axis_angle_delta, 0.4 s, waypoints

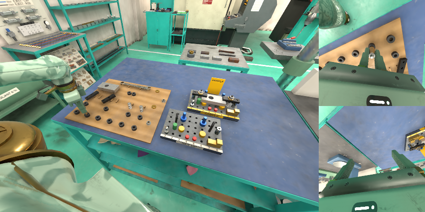R 533 -304 1059, 48 0 -87, 0 100 1, 110. L 280 554 921, 0 0 -100, 38 93 0, 17. Base. Camera 156 44 1322, 59 38 -71, 54 -84 0

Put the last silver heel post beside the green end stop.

right position: 0.0 -0.1 0.0
left position: 1.9 -3.9 5.2; gripper: 0.0
base: 0.0 0.0 0.0
